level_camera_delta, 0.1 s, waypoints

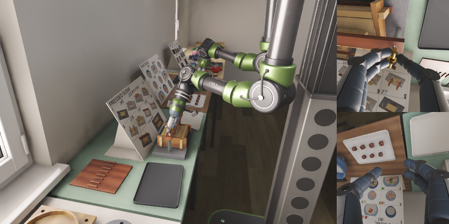R 194 418 1433, -17 96 24, -38 17 -91, 39, tips 0 -29 145, 12 28 146, -12 28 146. L 8 488 919, -26 94 22, -31 14 -94, 8, tips 0 14 145, 12 -10 146, -12 -12 146. Base. Camera 1428, 0 41 91, 100 0 0

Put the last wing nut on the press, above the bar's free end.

R500500499500500500501t500500500i500500500m500500500 L501503500500500500492t500492497i500506498m500509496 B500500500
